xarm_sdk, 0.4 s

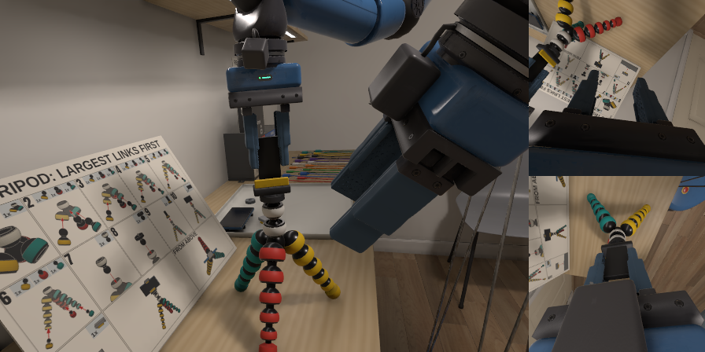R 567 144 1072, 0 0 -100, -100 -7 0, 31. L 513 353 1071, 49 -41 -77, 26 91 -32, 50. Base. Camera 589 593 1167, -3 -96 -26, -100 5 -8
right.set_servo_cartesian([567.4, 144.5, 1072.1, 179.9, -0.1, -85.8])
right.set_gripper_position(282)
left.set_servo_cartesian([512.8, 352.8, 1070.7, -157.6, 33.7, 177.2])
left.set_gripper_position(453)
base.move(0.0, 0.0, 0.0)

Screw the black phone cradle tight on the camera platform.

right.set_servo_cartesian([563.4, 146.5, 1068.7, 180.0, -0.2, -129.7])
right.set_gripper_position(426)
left.set_servo_cartesian([513.4, 353.3, 1070.3, -157.7, 33.5, 177.3])
base.move(0.0, 0.2, 0.0)
